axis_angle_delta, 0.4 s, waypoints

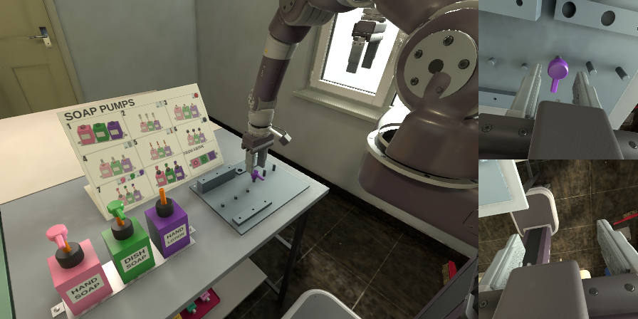R 349 -276 361, 0 0 -100, 0 -100 0, 94. L 458 40 65, 0 0 -100, -1 -100 0, 42. Base. Camera 35 536 519, 59 -59 -55, -68 -73 5

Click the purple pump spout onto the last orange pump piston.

right position: 0.0 0.0 0.0
left position: -0.1 0.0 -2.4; rotation: 0.04 0.05 -1.00 1.0
base: 0.0 0.0 0.0
